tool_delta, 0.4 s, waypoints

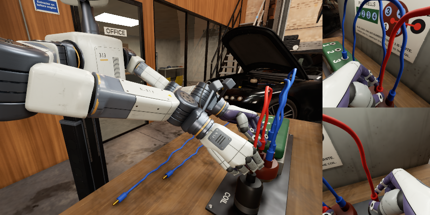R 217 244 312, 67 71 22, 32 -1 -95, 2, tips 14 35 125, 16 59 126, 7 46 63, -10 43 56, -22 42 51. L 291 241 402, 32 73 -61, -91 6 -40, 2, tips 16 -35 124, 17 -59 125, 7 -45 63, -10 -43 56, -22 -42 51. Base. Camera 1202, -1 30 95, 100 3 0

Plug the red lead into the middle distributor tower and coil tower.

R496501504500500500498t502516495i502484494m500500500r500500500l501500500 L496500504500500500498t502473488i504527486m500500501r500500500l501501501
